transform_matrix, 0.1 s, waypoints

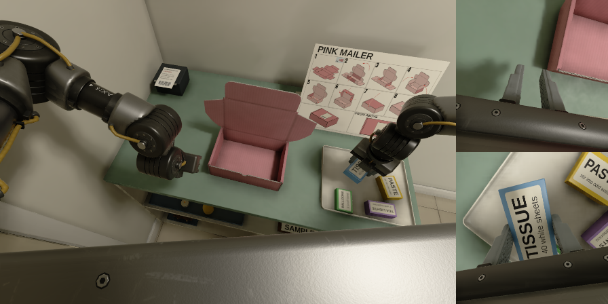R 405 -465 75, 14 -17 -98, -78 -63 0, 55. L 436 96 130, 46 -15 -88, -31 -95 0, 24. Base. Camera 116 -5 730, 49 -3 -87, -6 -100 0
right matrix: 0.613 -0.778 0.139 0.405 -0.758 -0.629 -0.172 -0.465 0.221 0.000 -0.975 0.075; gripper: 0.055
left matrix: 0.833 -0.309 0.458 0.436 -0.270 -0.951 -0.151 0.096 0.482 0.002 -0.876 0.130; gripper: 0.024
base: 0.000 0.000 0.000

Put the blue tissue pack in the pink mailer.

right matrix: 0.702 -0.694 0.160 0.412 -0.676 -0.720 -0.156 -0.402 0.224 0.001 -0.975 0.101; gripper: 0.053
left matrix: 0.833 -0.309 0.458 0.437 -0.270 -0.951 -0.151 0.096 0.482 0.002 -0.876 0.130
